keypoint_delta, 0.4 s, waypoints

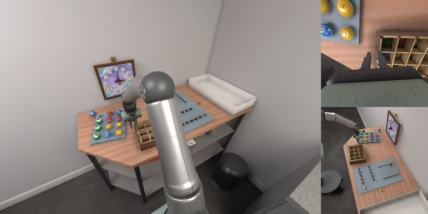R -174 600 562, 0 100 0, 88 0 47, 21. Camera 704, 0 62 78, 100 0 0

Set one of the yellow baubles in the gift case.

R398509508506499496493499500
